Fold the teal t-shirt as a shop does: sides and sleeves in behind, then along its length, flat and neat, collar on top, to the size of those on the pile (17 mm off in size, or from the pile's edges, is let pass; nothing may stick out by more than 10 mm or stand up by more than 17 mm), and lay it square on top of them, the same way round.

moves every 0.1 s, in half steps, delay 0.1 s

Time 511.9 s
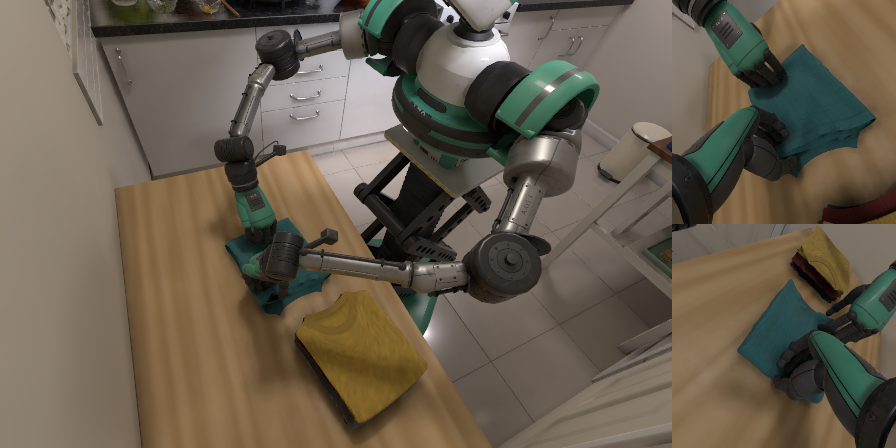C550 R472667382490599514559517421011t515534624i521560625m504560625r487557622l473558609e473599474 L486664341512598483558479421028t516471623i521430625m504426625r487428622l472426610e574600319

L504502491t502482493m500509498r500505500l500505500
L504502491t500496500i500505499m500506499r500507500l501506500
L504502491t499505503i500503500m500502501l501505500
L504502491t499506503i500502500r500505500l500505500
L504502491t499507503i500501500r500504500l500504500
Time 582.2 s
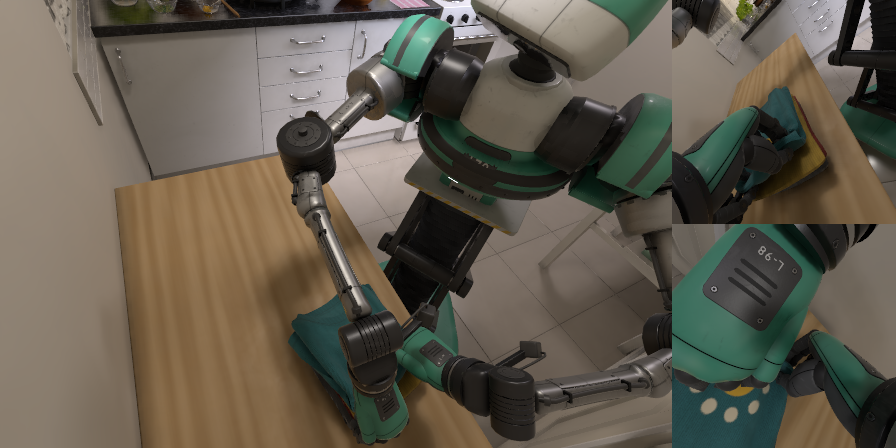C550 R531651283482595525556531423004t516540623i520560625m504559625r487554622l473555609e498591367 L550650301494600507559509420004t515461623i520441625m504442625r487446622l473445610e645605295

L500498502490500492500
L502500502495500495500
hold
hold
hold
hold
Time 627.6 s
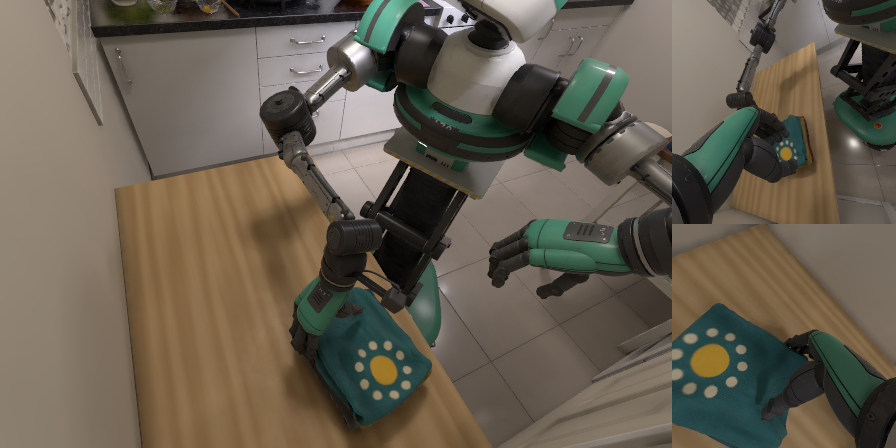C550 R515646311530595513426531440096t515488623i521606624m504606625r487607622l473601604e487598400 L575590309504600497577495437036t515479624i521428625m504428626r488427621l473425610e657578323

R481488485
R481482485
R482476488
R486470491
R489468493
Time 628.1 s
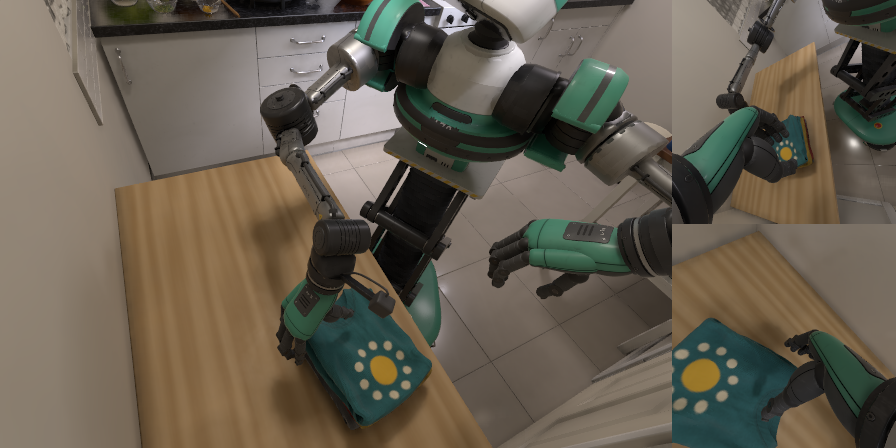C550 R510641307530595513426531440096t515488623i521606624m504606625r487607622l473601604e488595399 L575590309504600497577495437036t515479624i521428625m504428626r488427621l473425610e657578323

R493472494e497480495
R497478497
R496486499
hold
hold
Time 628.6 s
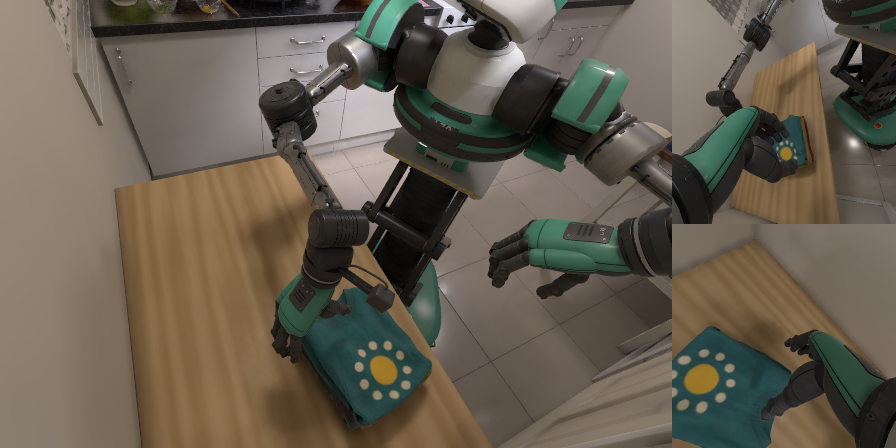C550 R509636306530595513426531440096t515488623i521606624m504606625r487607622l473601604e487592398 L575590309504600497577495437036t515479624i521428625m504428626r488427621l473425610e657579323

hold
Rt505503501i500502499m500501500
Rt532521502i501509496m500509499r500503499l499504498
Rt556552490i503525486m500521495r499512496l497503498
Rt553578470i505534476m500537483r497527486l494510493
Rt517587454i504527478m500534480r496530480l491515488
Rt484567461m500518488r497519486l491515487
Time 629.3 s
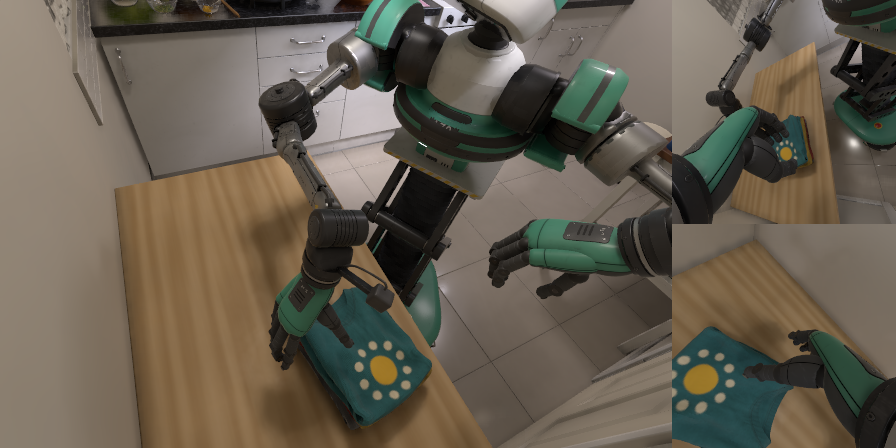C550 R508636306530595513426531440078t573536613i524629612m504630619r486621617l470606601e487592398 L575590309504600497577495437036t515479624i521428625m504428626r488427621l473425610e657579323

Rt476537478m500507493r498510491
Rt486513492i501504495m500505495r499506494
Rt493504498l499503496
R509500506497498503500
R521500517493492513500
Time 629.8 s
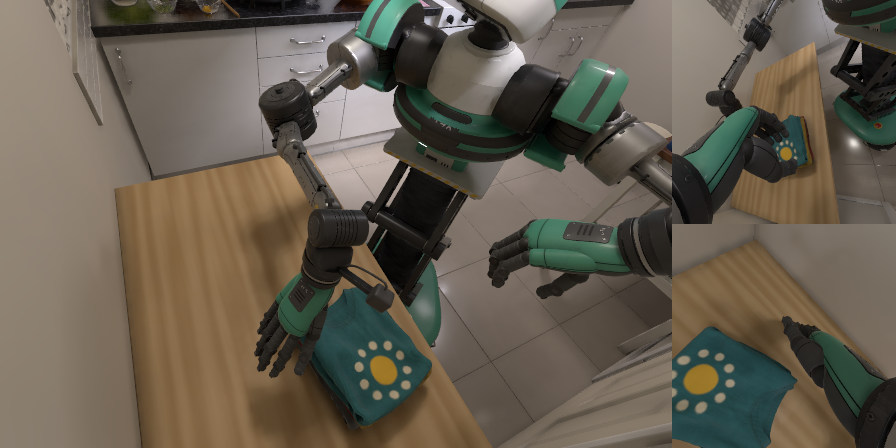C550 R508636306530595513426531440029t557603574i526640601m504653602r483644598l461621588e487592398 L575590309504600497577495437036t515479624i521428625m504428626r488427621l473425610e657579323

R529502527492488519500
R532502530492488519500
R531506527490488518500
R527508525488488518500
R523508524488488518500
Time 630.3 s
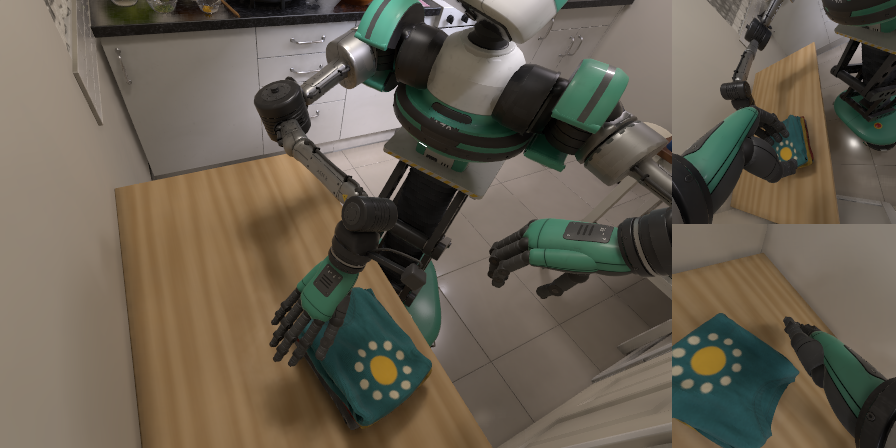C550 R515637312514599507429515431029t555604574i526640601m504654602r483645598l461623585e484593401 L575590309504600497577495437036t515479624i521428625m504428626r488427621l473425610e657579323

R520508521488486516500
R518510518488486516500
R513512517488488516500
R511514515489488514500e489498512
R505516513489488514500
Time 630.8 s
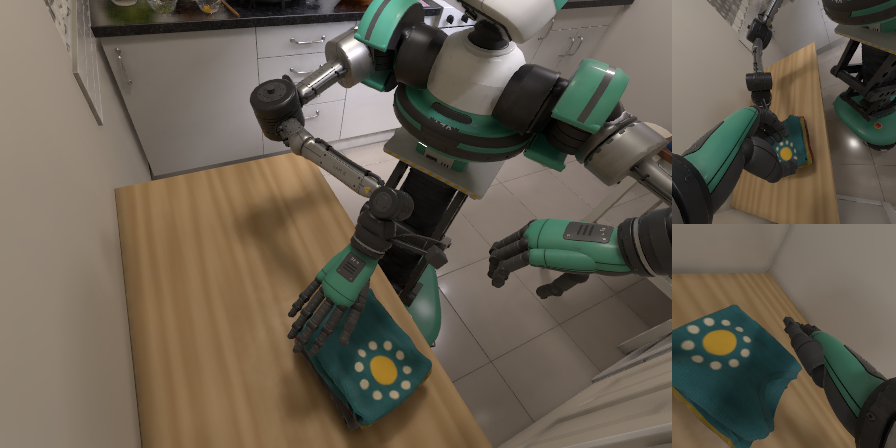C550 R519639316498600496437496423029t555604574i526640601m504653602r483645598l461623585e481595405 L575590309504600497577495437036t515479624i521428625m504428626r488427621l473425610e657579323

R504518511487488513500
R504522511485488511500
R502528511485488511500
R502530511483488511500
R502532511482488508500
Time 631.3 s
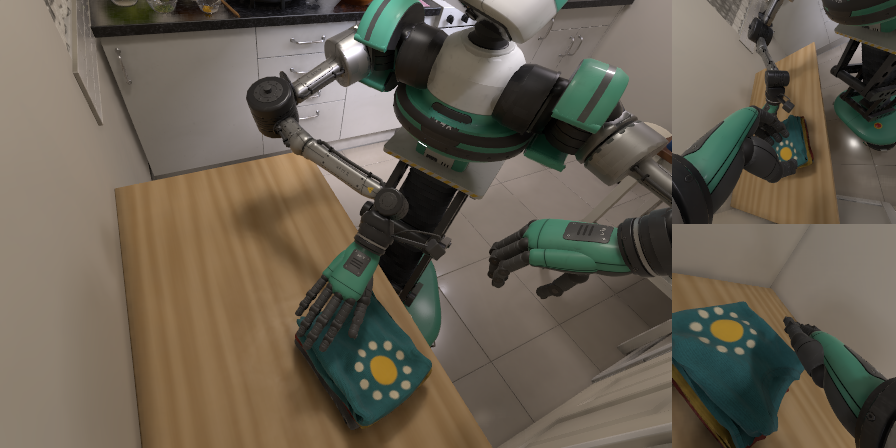C550 R520645319487598483448479418029t555604574i526640601m504653602r483645598l461623585e478597409 L575590309504600497577495437036t515479624i521428625m504428626r488427621l473425610e657578323

R502536511482486508500
R500538508482486508500
R500540508482486506500e493516523
R499532506485490505500e494510517
R501516504
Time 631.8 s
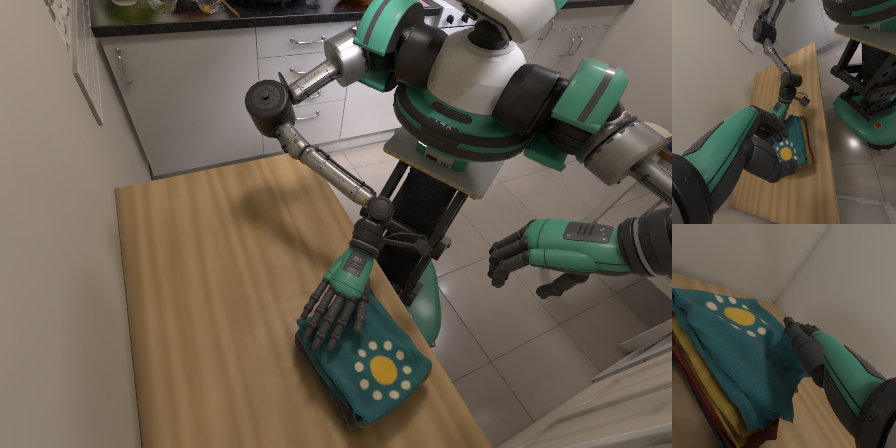C550 R520654320483592465461461417029t555604574i526641601m504653602r483645598l461623585e476602416 L575590309504600497577495437036t515479624i521428625m504428626r488427621l473425610e657578323

R500504502
hold
hold
R498506500500500498500
R498512500498498498500
R498516500498498498500
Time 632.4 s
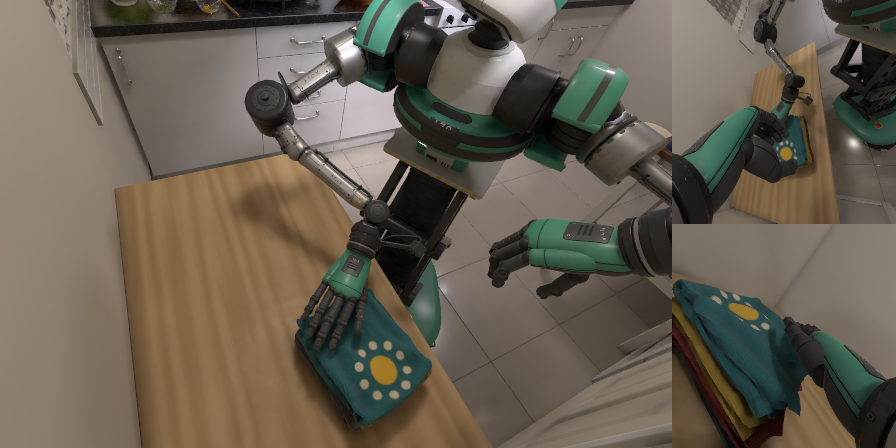C550 R520657321483591461463458417029t555604574i526641601m504653602r483645598l461623585e475603417 L575590309504600497577495437036t515479624i521428625m504428626r488427621l473425610e657578323

R498516500498498498500
R498516498499498496500
R498516498
R498516500498498498500
R498516500498498498500
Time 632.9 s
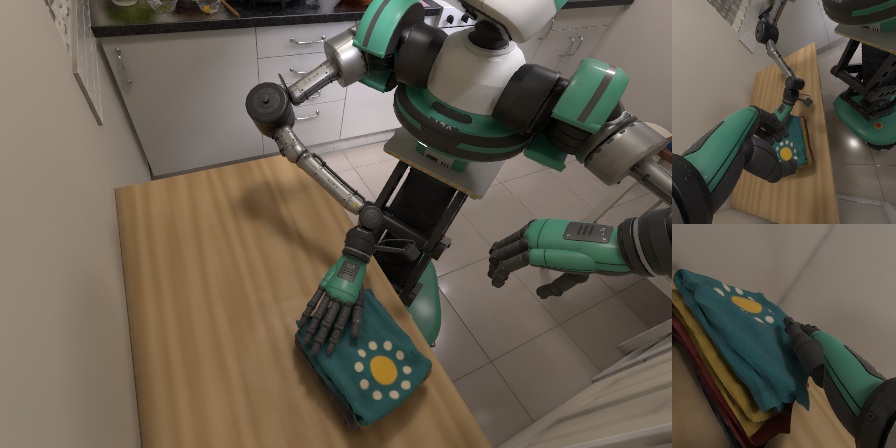C550 R519662320486591460463458417029t555604574i526641601m504653602r483645598l461623585e476605419 L575590309504600497577495437036t515479624i521428625m504428626r488427621l473425610e657578323

R498510500
hold
hold
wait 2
R500504500
R500508500
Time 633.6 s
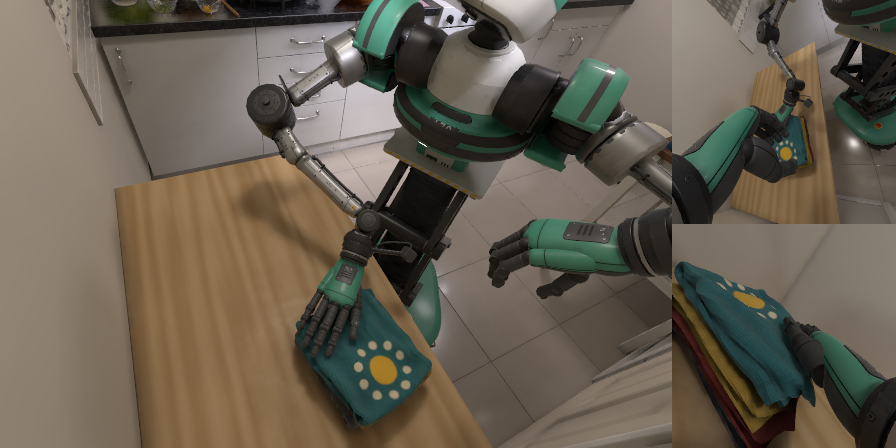C550 R519664320488591459463458417029t555604574i526641600m504653602r483645598l461623585e476606419 L575590309504600497577495437036t515479624i521428625m504428626r488427621l473425610e657578323

R502510502
R502508502
R500508500i500503496
R500510500i501503495
Ri501503495
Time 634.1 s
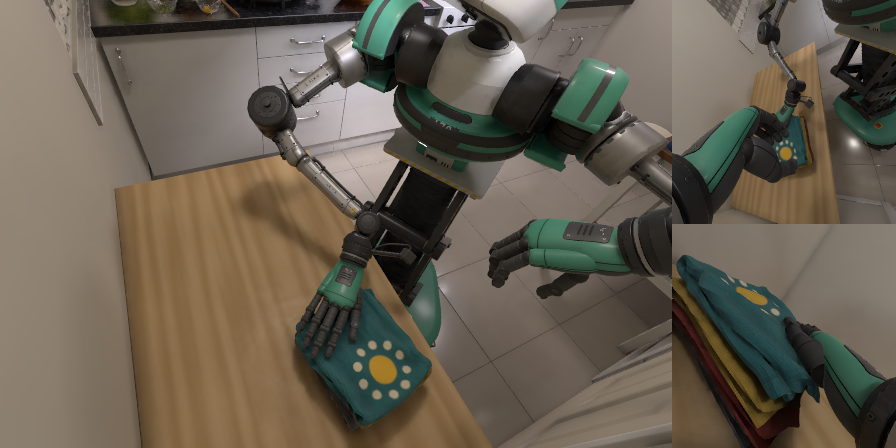C550 R519666320487590459463458417029t555604574i526641600m504654602r483645597l461623585e476607420 L575590309504600497577495437036t515479624i521428625m504428626r488427621l473425610e657578323

Ri501502497
Ri501503495
Ri500502496
Ri500502495m501499501
Ri501502494r499499500
Ri501502494l499500500
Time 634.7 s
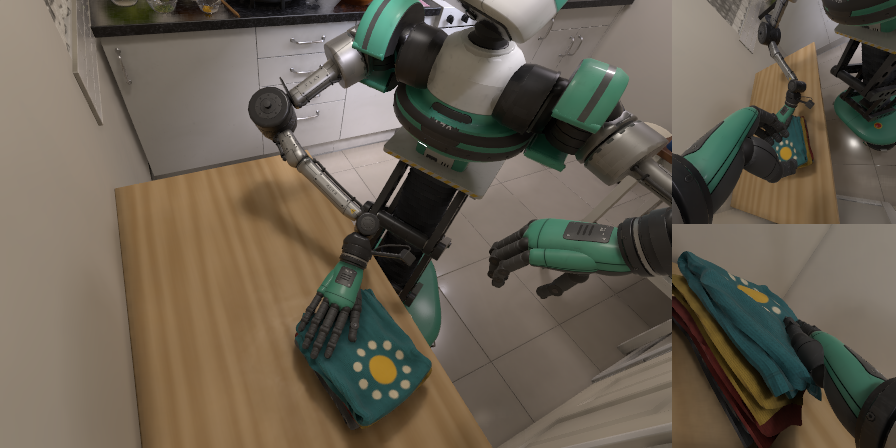C550 R519667320487590459463457417030t555604574i527644596m504654601r483645597l461623585e477608420 L575590309504600497577495437036t515479624i521428625m504428626r488427621l473425610e657578323

Ri500500501
Ri500501500r500500501
Ri500500502
Ri500498503
hold
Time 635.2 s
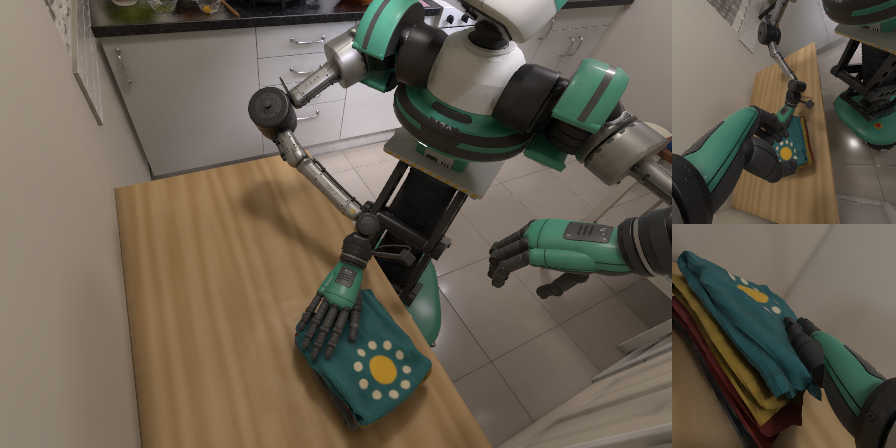C550 R519667320487590459463458417031t555604574i527646593m505653602r482645597l460623585e477608420 L575590309504600497577495437036t515479624i521428625m504428626r488427621l473425610e657578323

hold
Rr500499501
R500498500i500499501
R500488500m500500501
R500478500i500499502
R500474500i500500501
R500474500
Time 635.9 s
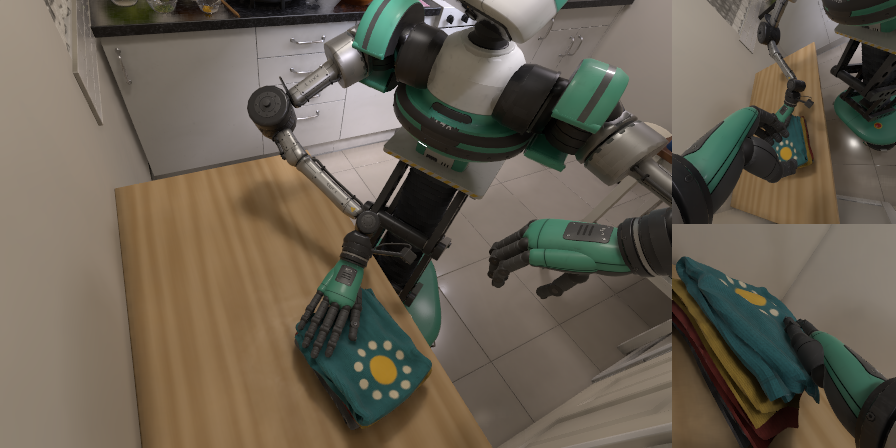C550 R519665320488591460463458417030t555604574i527643597m505654602r482644598l460623585e476607420 L575590309504600497577495437036t515479624i521428625m504428626r488427621l473425610e657578323

R500478500m500500499r500500499
R503484495i500500499m500500499
R514488485e506492481
R525490471r500501500
R537490455
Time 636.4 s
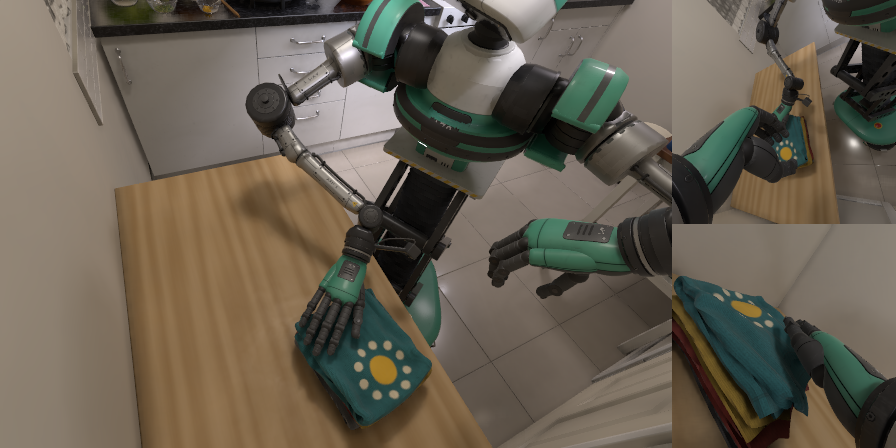C550 R520660319488591460463458417030t555604574i527643597m505653602r482644597l460623585e476605418 L575590309504600497577495437036t515479624i521428625m504428626r488427621l473425610e657578323

R542492448500500498500
R539494455i500500501
R527496469e525498469
R511500486
R503506497
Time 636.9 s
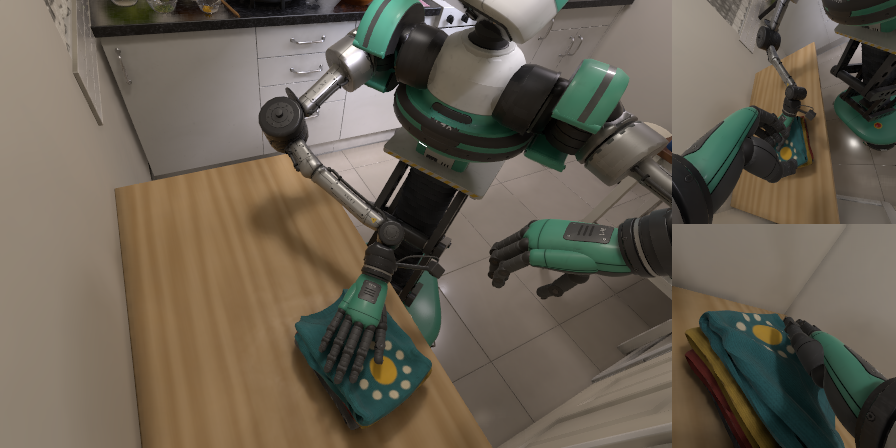C550 R530658308488591460463459417030t555604574i527644597m505653602r482645598l460623585e484606407 L575590309504600497577495437036t515479624i521428625m504428626r488427621l473425610e657578323

R500516502i500500499
R500522502
R500526500i500500499
R500524500
R502514500
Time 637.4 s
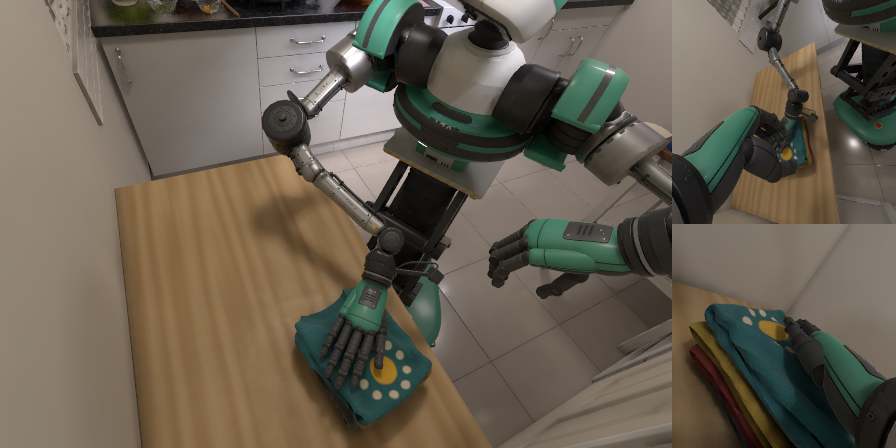C550 R530662307488591460463458417030t555604574i527643596m505653602r482645598l460623585e486608407 L575590309504600497577495437036t515479624i521428625m504428626r488427621l473425610e657578323

hold
R500500500
hold
hold
R500504500
R500508500
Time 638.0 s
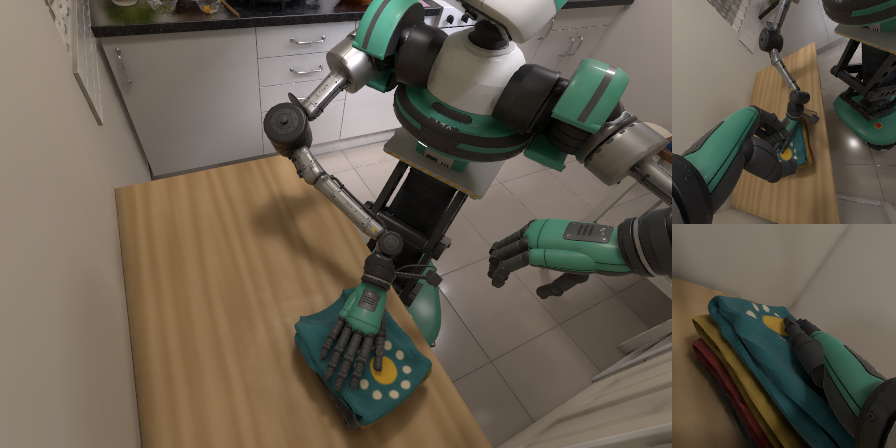C550 R530664307488591460463458417030t555604574i527643596m505653602r482645597l460623585e486609407 L575590309504600497577495437036t515479624i521428625m504428626r488427621l473425610e657578323

R502510502
R502510502
R502510500i500500501
R502510500
Rr500499501l501499501
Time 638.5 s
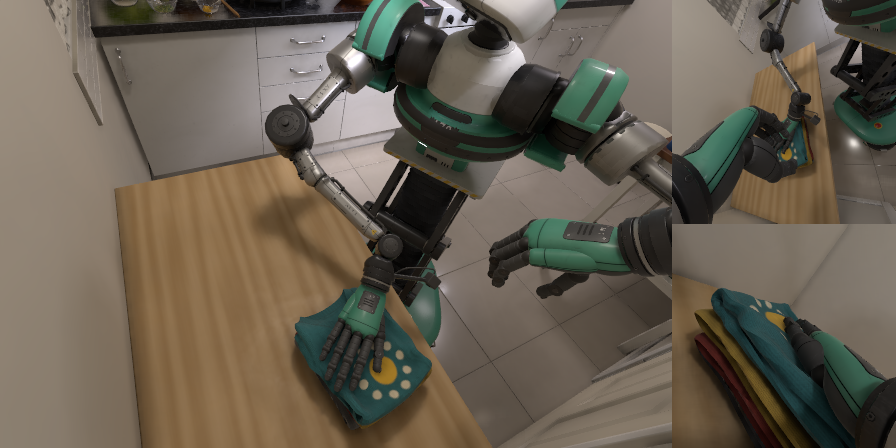C550 R530666307488591459463458417030t555604574i527644596m504654601r482646597l460623584e487610407 L575590309504600497577495437036t515479624i521428625m504428626r488427621l473425610e657578323

Rm500499501
Rr500498501
Rm500499502
hold
R500500500
R500490500i500499500
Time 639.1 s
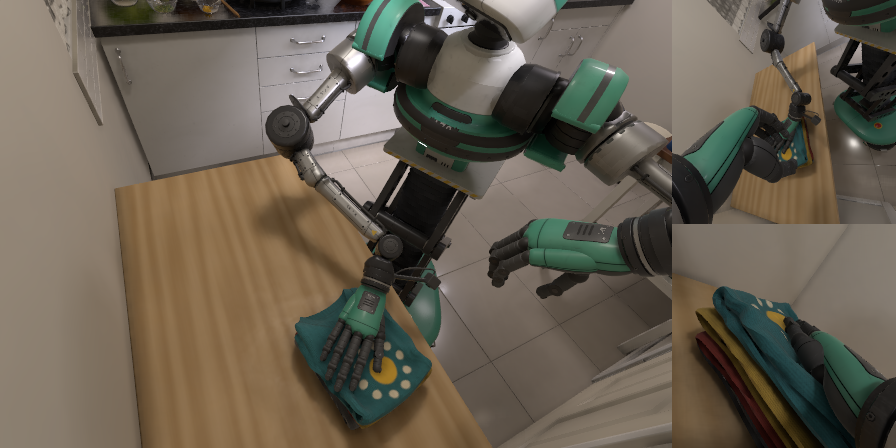C550 R530667307488590459463458417031t555604574i527644597m504654601r482645597l460623584e487610408 L575590309504600497577495437036t515479624i521428625m504428626r488427621l473425610e657578323

R500480500t501500500r500499502l500499502
R500476500m500499501
R500476500r500500501l500499500
R498480500m500500499r500501499l499501498
R500482498t499500500l499501498
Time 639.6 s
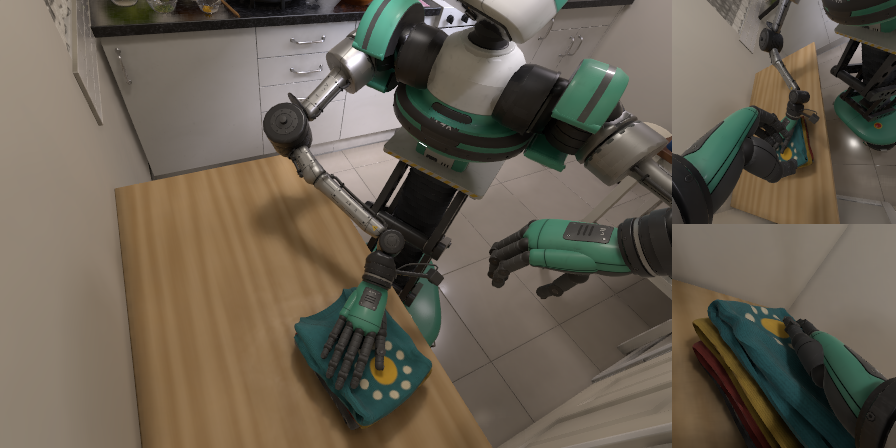C550 R530662307488591460463458417029t556604574i527643597m504653603r482644598l460622586e486609408 L575590309504600497577495437036t515479624i521428625m504428626r488427621l473425610e657578323

R511486488m500501499e507490485
R522488474l500502498
R536490459
R541492454l500502497
R538492459
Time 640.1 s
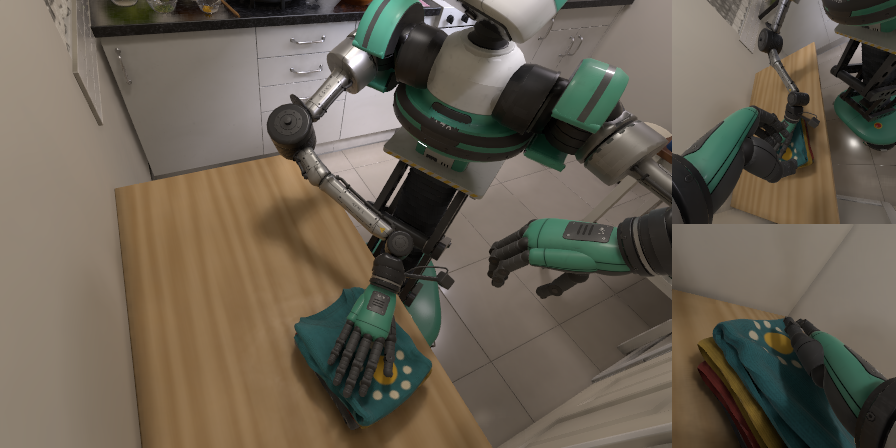C550 R535659302488591460463458417030t555604574i527643597m504654602r482645597l460622586e490608403 L575590309504600497577495437036t515479624i521428625m504428626r488427621l473425610e657578323

R527496471
R514502485e518494485
R503506497500500500500e506496493
R498512500l500502498
R498520502
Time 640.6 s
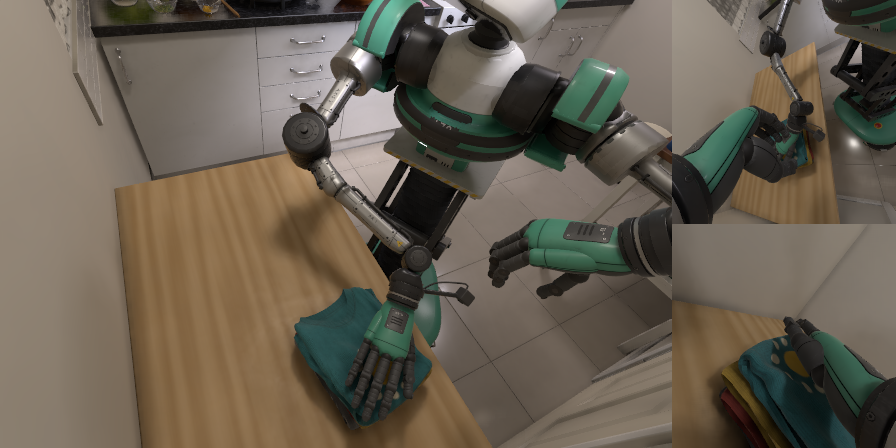C550 R541659295488591460463458417030t555604574i527643597m504654602r482645597l461621587e497607397 L575590309504600497577495437036t515479624i521428625m504428626r488427621l473425610e657578323

R500526500l499502497
R502526500
R500516500
hold
R500500502l500502498
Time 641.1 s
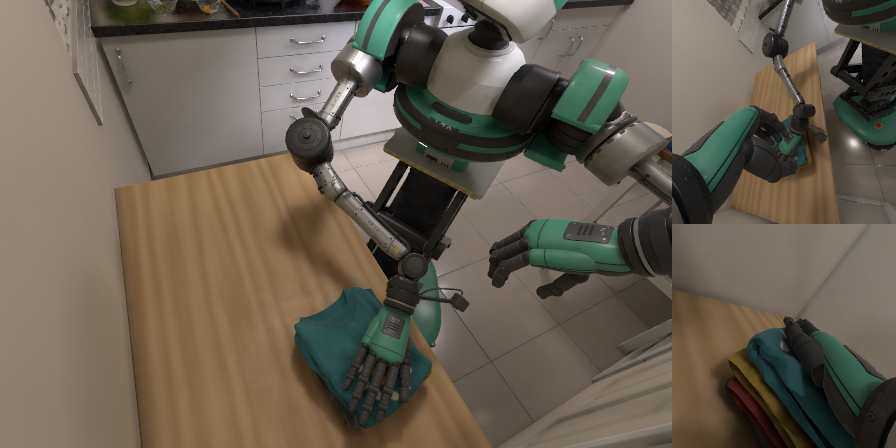C550 R540664295488591460463458417030t555604574i527643597m504654602r482645597l460622587e499610398 L575590309504600497577495437036t515479624i521428625m504428626r488427621l473425610e657578323

hold
hold
R500500500l500502498
R500504500
R502508500
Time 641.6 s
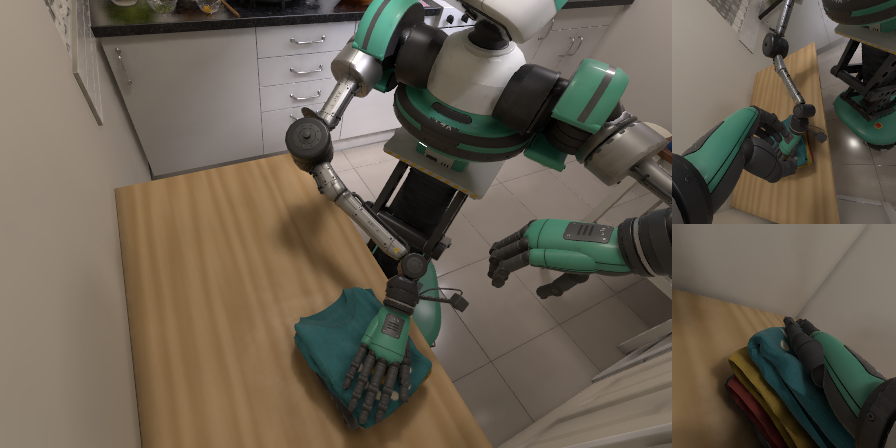C550 R540664295488591460463458417030t555604574i527643597m504654602r482645597l460624585e499610398 L575590309504600497577495437036t515479624i521428625m504428626r488427621l473425610e657578323

R502510500
R502510500
R500510502
R502510502r500499501l499500499
Rl499500499
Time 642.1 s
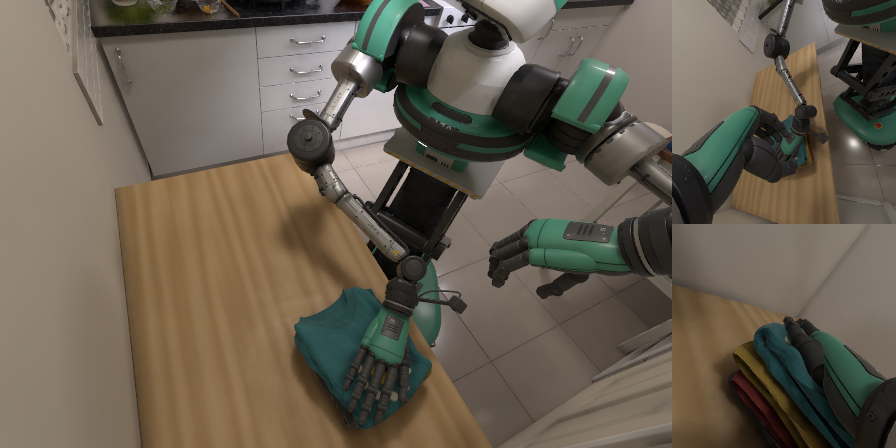C550 R540667296488591459463458417030t555604574i527643596m504654602r482646596l460624584e500611398 L575590309504600497577495437036t515479624i521428625m504428626r488427621l473425610e657578323

hold
R500504500m500499501r501498502
Rl499500498
Rl499500498
R502502500m500499501r501498502l499501497
R502492500l499501496
R500480500r501499503l499502495
R500476500l499503494
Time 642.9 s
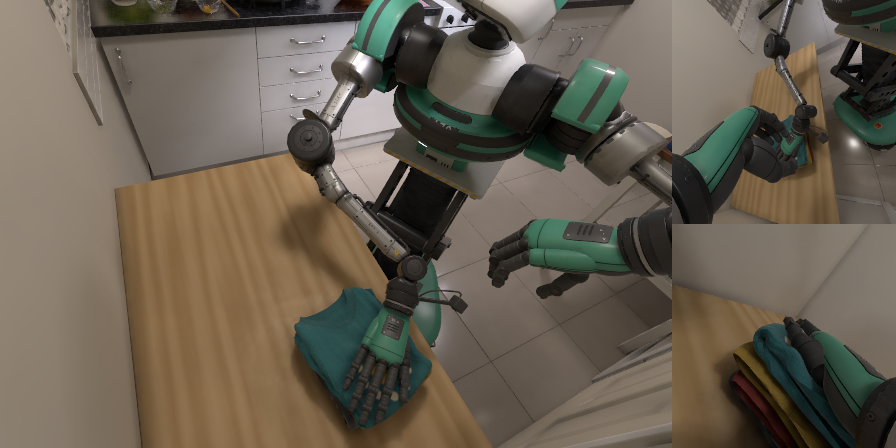C550 R541666296488591460463458417030t555604574i527643596m504653602r483644598l459624584e500611398 L575590309504600497577495437036t515479624i521428625m504428626r488427621l473425610e657579323

R500476500r500500501l500502495
R500478500r499500499l500500499
R502482502r499501498l501499501
R510486508r500500499
R523488517r500499500l500501499e501494496
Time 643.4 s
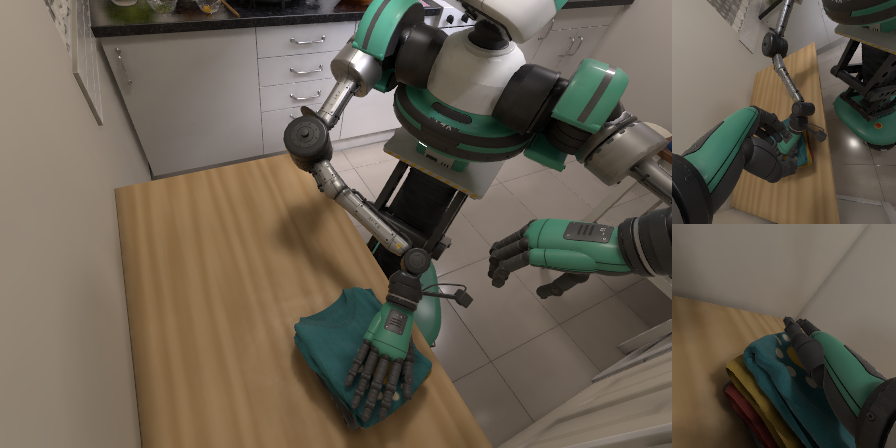C550 R541661296488591460463458417030t555604574i527643596m504653602r482643601l460623585e498610398 L575590309504600497577495437036t515479624i521428625m504428626r488427621l473425610e657578323

R539490529r500503496l500501499
R551490538
R556492541l500501498
R553494538e517508496
R542496530e513504495
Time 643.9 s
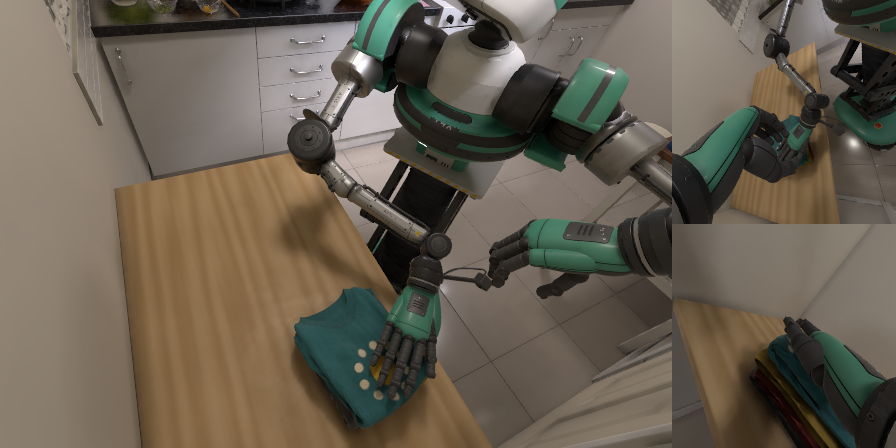C550 R553658304488591460463458417030t555604574i527643596m504653602r483642601l460623585e500611398 L575590309504600497577495437036t515479624i521428625m504428626r488427621l473425610e657578323

R528498521r500499500l499501499
R514504511r500503496l499501499
R503508503
R500514500l500501498
R500520500
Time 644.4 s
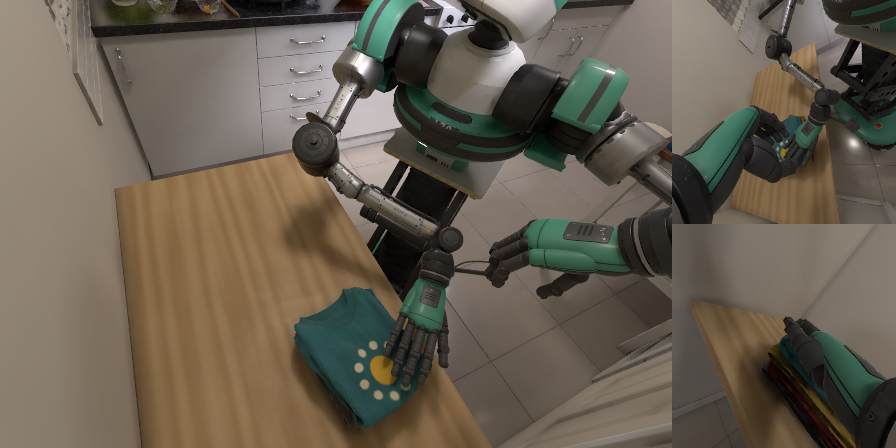C550 R558659308488591460463458417030t555604574i527643596m504653602r483642602l460623585e502612397 L575590309504600497577495437036t515479624i521428625m504428626r488427621l473425610e657578323

R500524500
R500524500r500499500l500501499
R500516502r499503496
R500506502
Rl500502498
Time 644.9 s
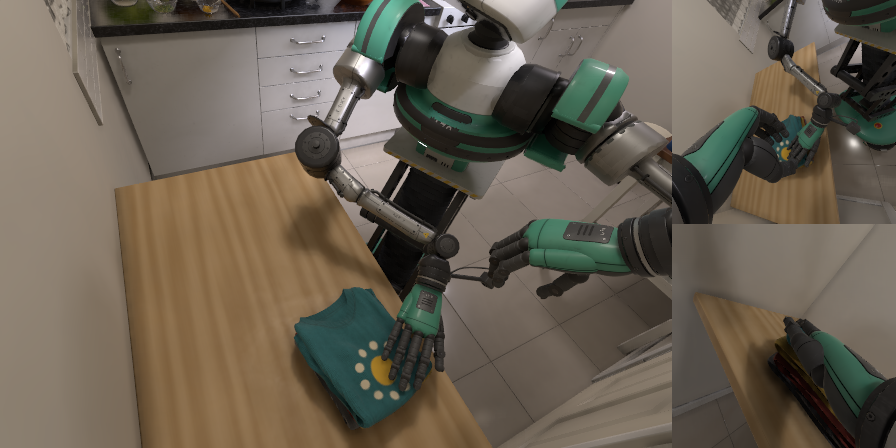C550 R558664308488591460463458417030t555604574i527643596m504653602r483641603l460623585e504614398 L575590309504600497577495437036t515479624i521428625m504428626r488427621l473425610e657578323

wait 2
R500500500
R500504500
R500508500r500499500
R502510500r500503496
R502510500
R502510502r500505494
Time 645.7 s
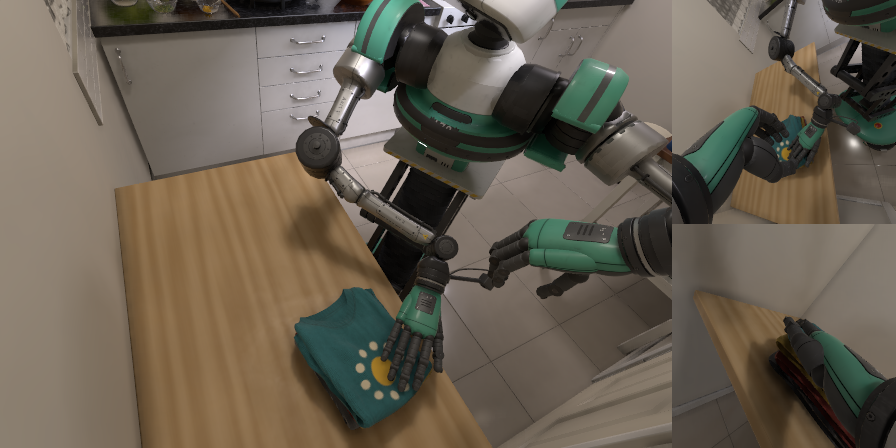C550 R558666308488591459463458417030t555604574i527643596m504653602r483641602l460624585e504615398 L575590309504600497577495437036t515479624i521428625m504428626r488427621l473425610e657578323

R500508502r500503495
R500506500r500501498l499500499
Rr500501497
Rr499501497l499500499
Ri499500501r499501496
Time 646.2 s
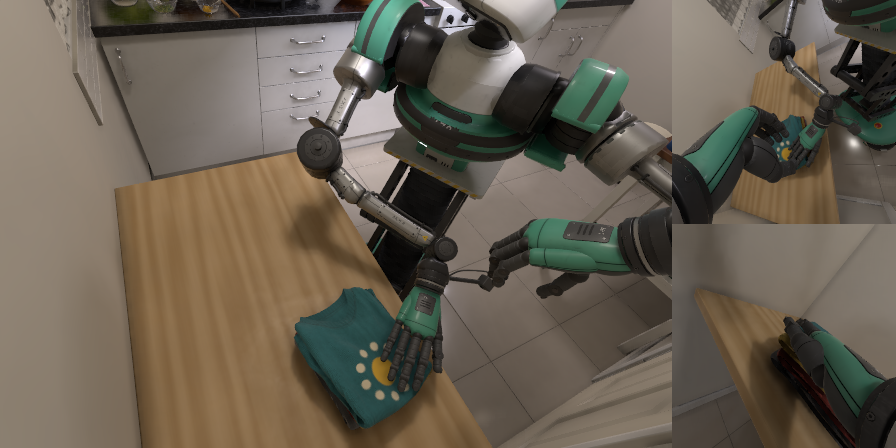C550 R558667308488590459463457417030t555604574i527643596m504653602r483644599l460623585e505616398 L575590309504600497577495437036t515479624i521428625m504428626r488427621l473425610e657578323

Rr499501495
R500500500r499502493
R500490500r500501497l500501497
R500480500r500500502l500501496
R500476500i500499501r501499504l499502495
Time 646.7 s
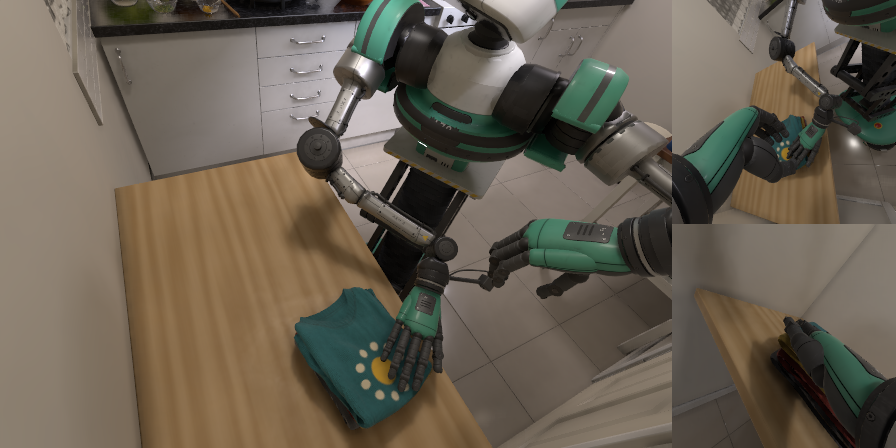C550 R558666308488591459464458417030t555604574i526644596m504653602r482646592l460623585e504615398 L575590309504600497577495437036t515479624i521428625m504428626r488427621l473425610e657578323

R498476500r501498504l500501498
R500478500r500498503l500499503
R500482502i500501499r500500501l501499502
R491486514l501498503
R479488530e468492513
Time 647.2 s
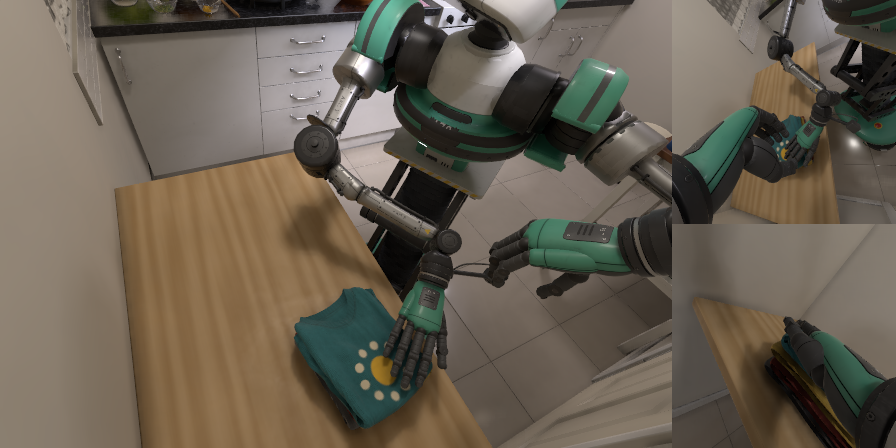C550 R558661308488591460463458417030t555604574i526643597m504653602r482645597l460624584e503614398 L575590309504600497577495437036t515479624i521428625m504428626r488427621l473425610e657578323

R469488546l500499500e456492523
R463490557l500499500e449494534
R466492552l500499500e456496533
R475496539l499503496
R487502522
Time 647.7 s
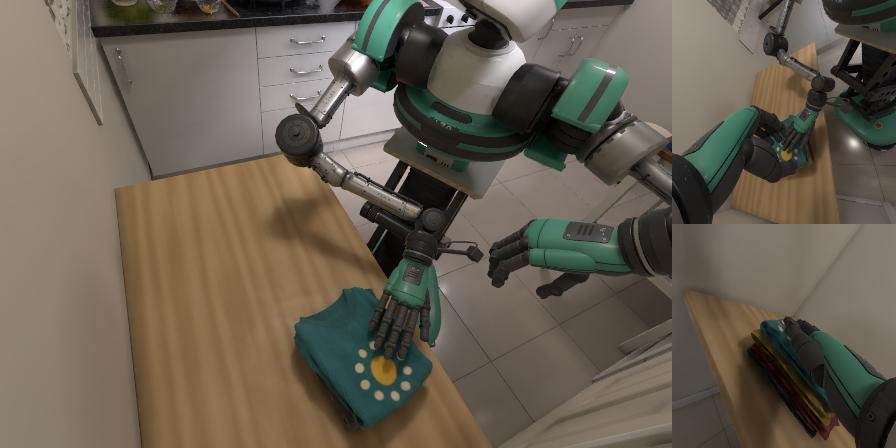C550 R551658320489591459463458417030t555604574i526644596m504653602r482645597l461619590e492612405 L575589309504600497577495437036t515479624i521428625m504428626r488427621l473425610e657578323

R496506507
R500514500
R500520498
R500524500
R500526502
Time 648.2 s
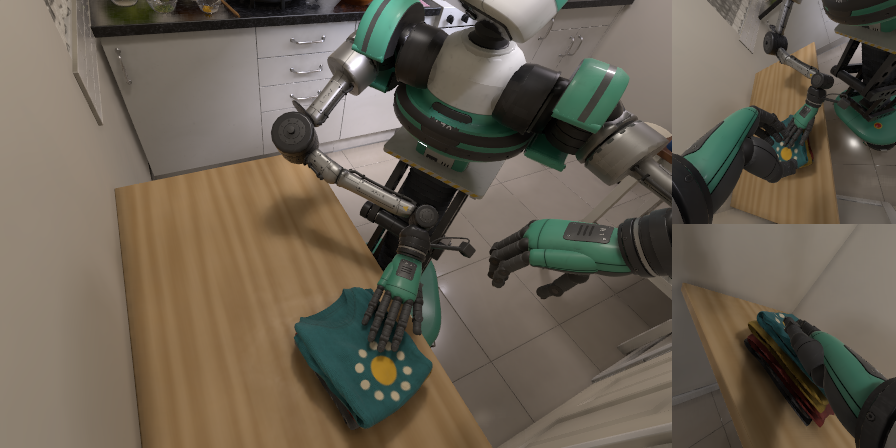C550 R549660323488591460463459417030t555604574i526644596m504653602r482645597l461620588e490614407 L575590309504600497577495437036t515479624i521428625m504428626r488427621l473425610e657578323

R502518502
hold
hold
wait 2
R500502500
R500506500
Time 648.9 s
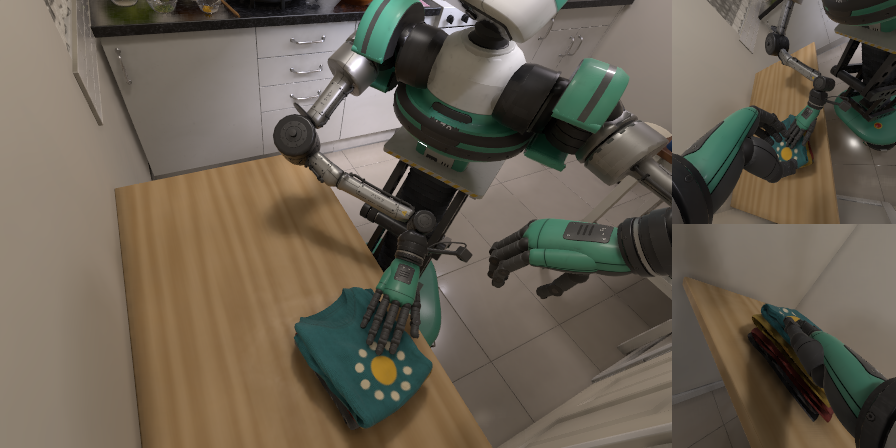C550 R549664323488591460463458417030t555604574i526644596m504653602r482645597l461621588e491615408 L575590309504600497577495437036t515479624i521428625m504428626r488427621l473425610e657578323

R500508500
R502508500l499502496
R502510500l500500499
R502510500l499503496
R500508502r500499501l499503495
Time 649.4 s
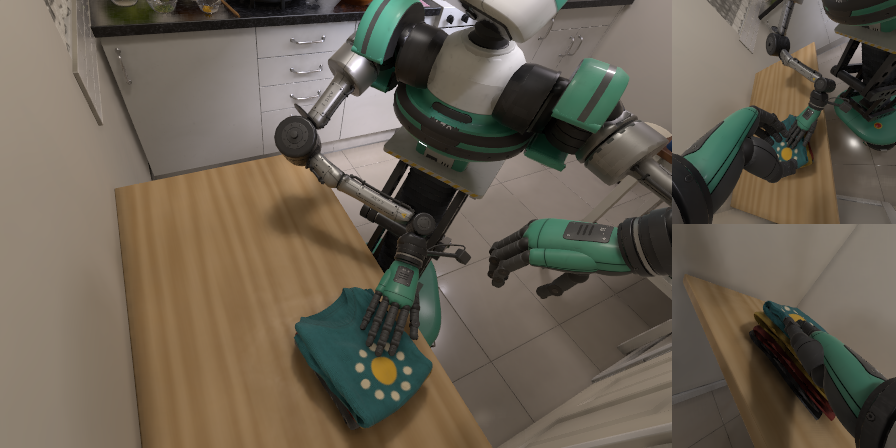C550 R549666323488591459463458417030t555604574i526644596m504653602r482646596l461621588e492616408 L575590309504600497577495437036t515479624i521428625m504428626r488427621l473425610e657578323

R500506502l499500498
R500504500502500498500l499500497
Rr500498502
Ri501499501r500498503l499502494
Rr500497503l500501497
